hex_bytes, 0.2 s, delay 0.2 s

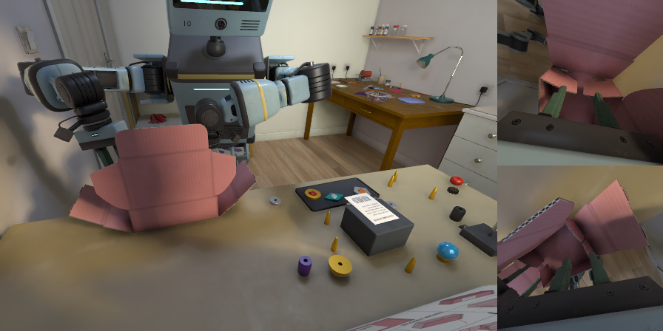R -333 324 542, 21 98 -4, -97 21 8, 34. L -118 397 599, -8 100 -2, 30 1 -95, 51. Base. Camera 476, 1 49 87, 100 -2 0

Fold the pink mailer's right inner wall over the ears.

935A287AC84F8117DFC8C80080080080080080089E800800800
